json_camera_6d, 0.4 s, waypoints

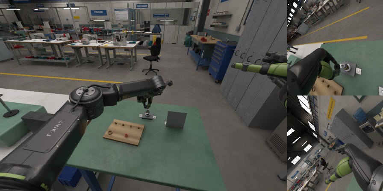R 292 -91 305, -32 -53 78, 94 -27 21, 96, tips 15 -12 123, 21 106 124, 4 106 125, -13 107 122, -28 104 102. L 15 62 709, -1 85 53, 54 46 -71, 10, tips 15 -30 124, 15 -63 126, 7 -45 63, -10 -42 56, -22 -41 51. Base. Camera 538, 0 -84 -54
{"right": {"position": [0.292, -0.091, 0.305], "rotation": [-0.100, -0.803, -0.587, 0.941, -0.268, 0.207], "gripper": 0.096, "thumb": [0.015, -0.012, 0.123], "index": [0.021, 0.106, 0.124], "middle": [0.004, 0.106, 0.125], "ring": [-0.013, 0.107, 0.122], "little": [-0.028, 0.104, 0.102]}, "left": {"position": [0.015, 0.062, 0.709], "rotation": [0.841, -0.278, 0.464, 0.541, 0.456, -0.707], "gripper": 0.010, "thumb": [0.015, -0.030, 0.124], "index": [0.015, -0.063, 0.126], "middle": [0.007, -0.045, 0.063], "ring": [-0.010, -0.042, 0.056], "little": [-0.022, -0.041, 0.051]}, "base": [0.000, 0.000, 0.000]}

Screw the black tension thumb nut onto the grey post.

{"right": {"position": [0.292, -0.091, 0.305], "rotation": [-0.101, -0.804, -0.587, 0.941, -0.269, 0.207], "gripper": 0.096, "thumb": [0.015, -0.012, 0.123], "index": [0.021, 0.106, 0.124], "middle": [0.004, 0.106, 0.125], "ring": [-0.013, 0.107, 0.122], "little": [-0.028, 0.104, 0.102]}, "left": {"position": [0.020, 0.060, 0.714], "rotation": [0.841, -0.278, 0.464, 0.541, 0.456, -0.707], "gripper": 0.000, "thumb": [0.015, -0.038, 0.122], "index": [0.016, -0.054, 0.123], "middle": [0.007, -0.045, 0.063], "ring": [-0.011, -0.042, 0.056], "little": [-0.021, -0.040, 0.051]}, "base": [0.000, 0.000, 0.000]}
